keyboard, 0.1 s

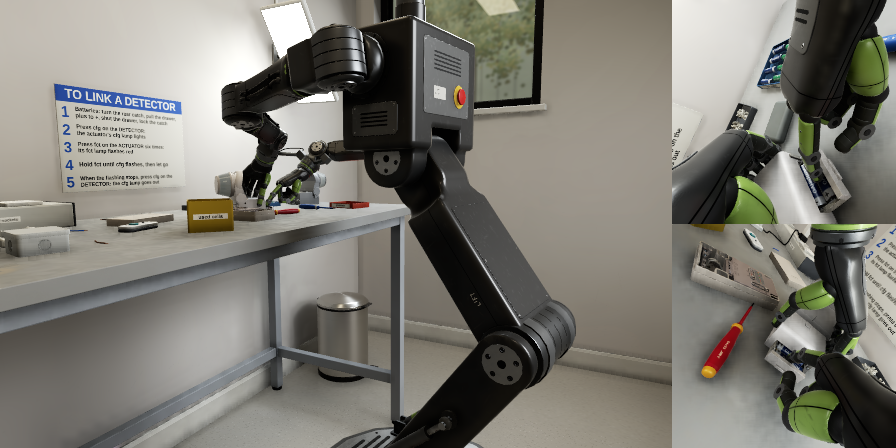R -161 128 1539, -10 99 -5, -90 -11 -42, 0, tips 33 77 95, 31 123 115, 6 40 64, -10 37 59, -22 38 55. L -254 100 1478, -22 97 -9, 42 1 -91, 75, tips 15 -3 124, 21 -92 126, 4 -93 125, -13 -93 122, -28 -97 106. Base. Camera 988, 0 12 99, 100 1 0

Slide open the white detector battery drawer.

R> d2 f5 w1 L> x15
